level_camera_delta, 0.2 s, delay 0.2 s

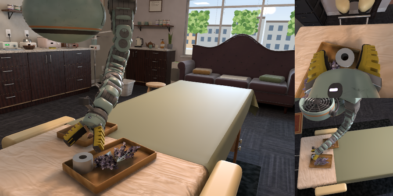R -184 322 619, -26 57 -78, -95 0 32, 72. Camera 405, 1 26 97, 100 -4 0

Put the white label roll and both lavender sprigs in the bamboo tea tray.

R512433541500501500514
